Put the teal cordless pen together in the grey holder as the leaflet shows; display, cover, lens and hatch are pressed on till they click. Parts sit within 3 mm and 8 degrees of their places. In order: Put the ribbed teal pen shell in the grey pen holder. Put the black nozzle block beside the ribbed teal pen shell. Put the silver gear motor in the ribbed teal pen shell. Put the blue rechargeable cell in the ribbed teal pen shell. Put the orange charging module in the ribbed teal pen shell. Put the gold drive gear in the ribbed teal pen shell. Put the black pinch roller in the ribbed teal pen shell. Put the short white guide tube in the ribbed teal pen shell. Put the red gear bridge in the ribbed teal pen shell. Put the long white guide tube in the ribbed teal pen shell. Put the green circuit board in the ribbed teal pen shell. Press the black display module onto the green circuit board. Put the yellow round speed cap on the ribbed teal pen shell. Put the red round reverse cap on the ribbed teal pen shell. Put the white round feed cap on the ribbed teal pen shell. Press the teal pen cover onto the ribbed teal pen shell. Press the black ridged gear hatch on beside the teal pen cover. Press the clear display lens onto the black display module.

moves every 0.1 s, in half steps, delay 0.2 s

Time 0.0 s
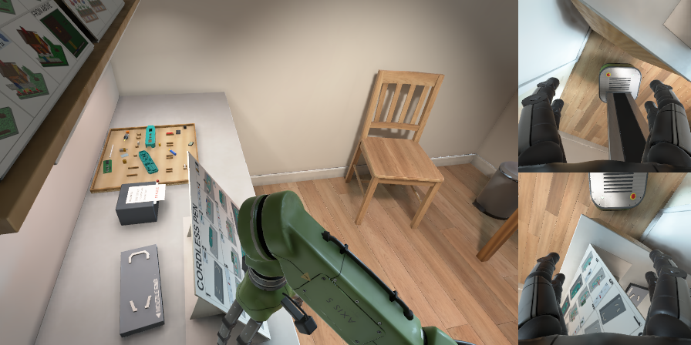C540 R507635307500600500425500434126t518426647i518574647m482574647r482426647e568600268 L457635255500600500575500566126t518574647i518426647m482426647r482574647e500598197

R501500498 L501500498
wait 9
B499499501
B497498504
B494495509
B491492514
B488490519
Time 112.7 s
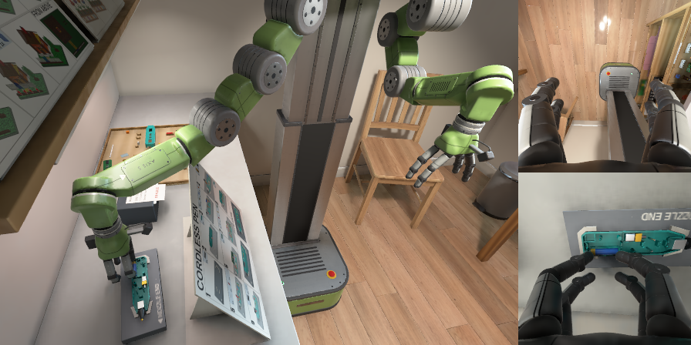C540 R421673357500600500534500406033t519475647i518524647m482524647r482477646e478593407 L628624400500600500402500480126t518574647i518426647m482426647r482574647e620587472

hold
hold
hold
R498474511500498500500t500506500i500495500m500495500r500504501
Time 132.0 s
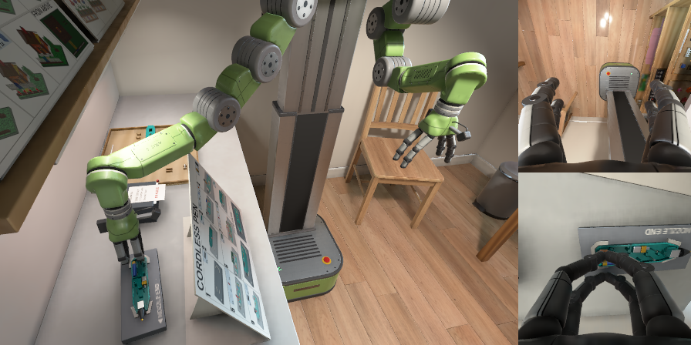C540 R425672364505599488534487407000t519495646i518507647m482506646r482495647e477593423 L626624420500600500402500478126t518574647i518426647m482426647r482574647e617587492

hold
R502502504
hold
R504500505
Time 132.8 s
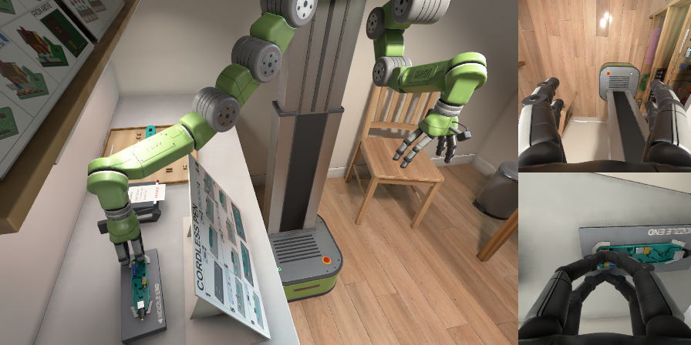C540 R425673365504599488534487407000t519495646i518507647m482506646r482495647e477593423 L626624420500600500402500478126t518574647i518426647m482426647r482574647e617587492

R501500503
R501504503
hold
hold
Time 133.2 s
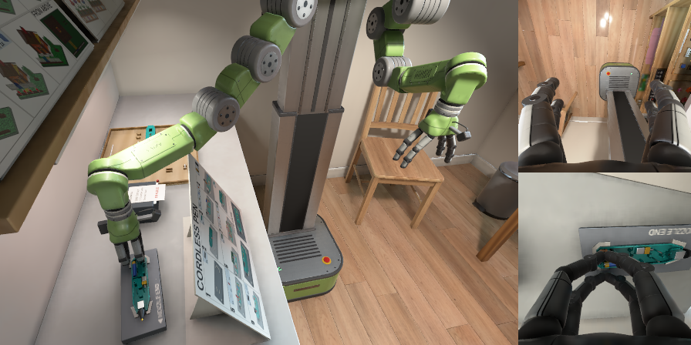C540 R425674365505599488534487407000t519495646i518507647m482506646r482495647e477593423 L626624420500600500402500478126t518574647i518426647m482426647r482574647e617587492

hold
Rt500510495i500484492m500485492r500515492
Rt500504498i500491496m500493496r500508496
Rt500498500i500500499m500501499r500498499
Rt500495500i500503500m500504500r500495500
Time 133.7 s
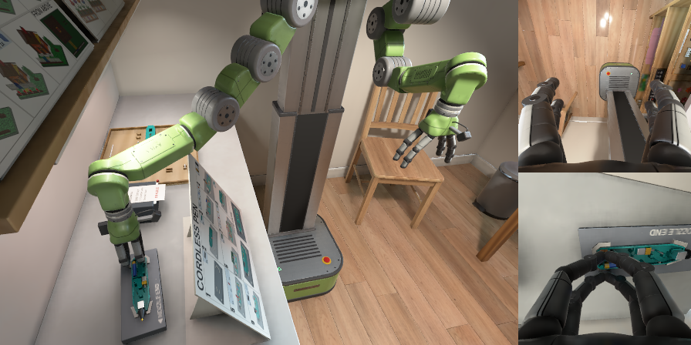C540 R425675365505599488534487407000t519495646i518507647m482506646r482495647e476593423 L626624420500600500402500478126t518574647i518426647m482426647r482574647e617587492

Rr500496500
hold
R503496502
R503492502
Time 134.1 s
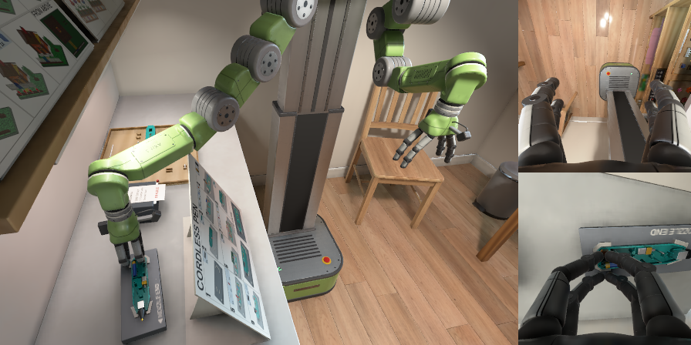C540 R424675365505599488534487407002t519491646i518509647m482509646r482491646e476593423 L626624420500600500402500478126t518574647i518426647m482426647r482574647e617587492

R502486501
R502478501
R503480502
hold
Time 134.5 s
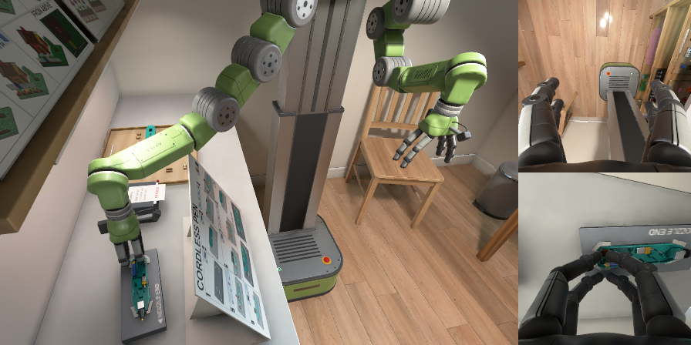C540 R425674365504599488534487407004t519490646i518510647m482510646r482490647e477593423 L626624420500600500402500478126t518574647i518426647m482426647r482574647e617587492

hold
hold
hold
R501472503500496500500i500501500m500501500r500499500
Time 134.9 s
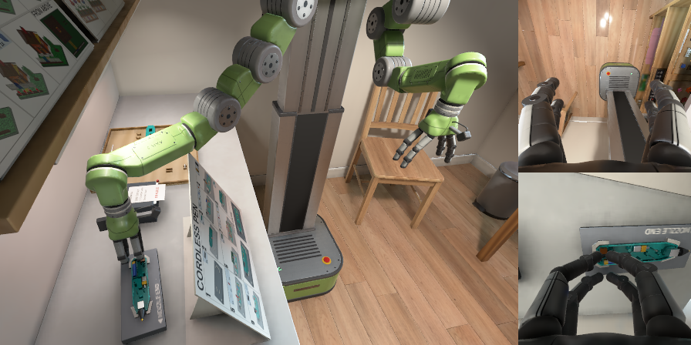C540 R425671365504599488534487407004t519490646i518510647m482510646r482490647e477593424 L626624420500600500402500478126t518574647i518426647m482426647r482574647e617587492

R499444504502488501500
R495426514502466501500
R492426526502446501500
R483440546502436501500
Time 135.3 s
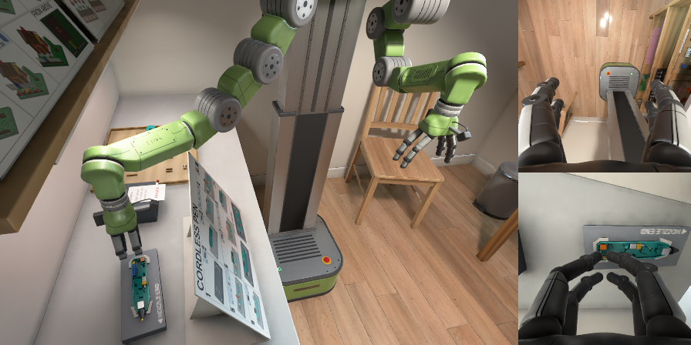C540 R424664365505599489541488409005t519490646i518510647m482510646r482490647e478594424 L626624420500600500402500478126t518574647i518426647m482426647r482574647e617587492

R473460564503434502500
R468474575503432502500
R467486579503432502500
R466492581503434502500
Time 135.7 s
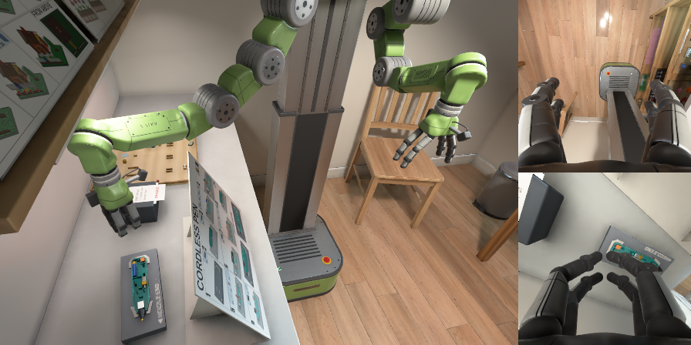C540 R421654373507599492573490432005t519490646i518511647m482511646r482489647e476593427 L626624420500600500402500478126t518574647i518426647m482426647r482574647e617587492

R465494578503436502500
R469498576503438502500
R473498571502440504500
R477498562501448503500
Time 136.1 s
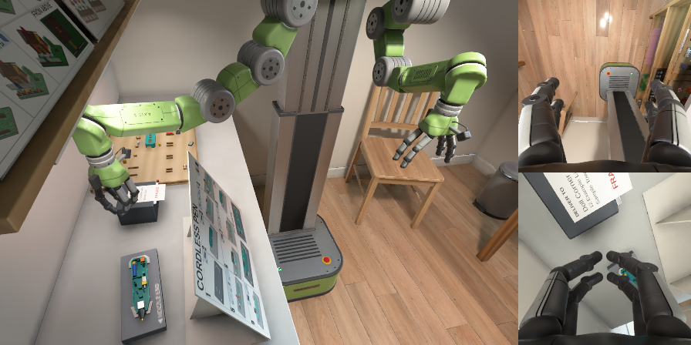C540 R413652390508600497596492474005t519490646i518511647m482511646r482489647e473592434 L626624420500600500402500478126t518574647i518426647m482426647r482574647e617587492

R480498550501460503500
R489498529502476501500
R496498512
hold
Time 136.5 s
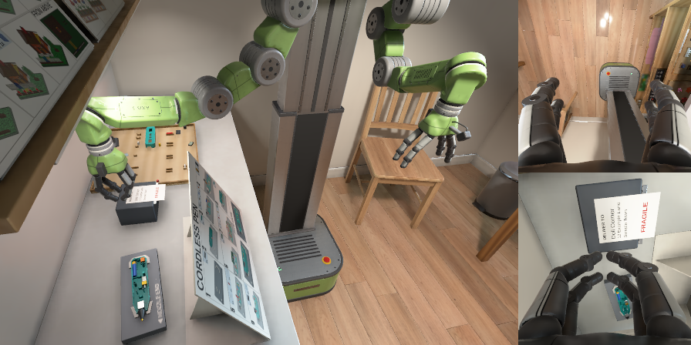C540 R407652403506600501599494513005t519490646i518511647m482511646r482489647e472592439 L626624420500600500402500478126t518574647i518426647m482426647r482574647e617587492

hold
B499500500
B492500500
B478499500
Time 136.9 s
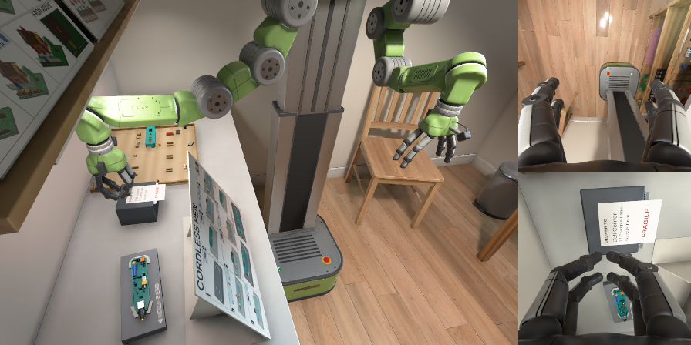C540 R407652404506600501599494515005t519490646i518511647m482511646r482489647e472592439 L626624420500600500402500478126t518574647i518426647m482426647r482574647e617587492

B463499499
B453499499
B447498499
B447498500
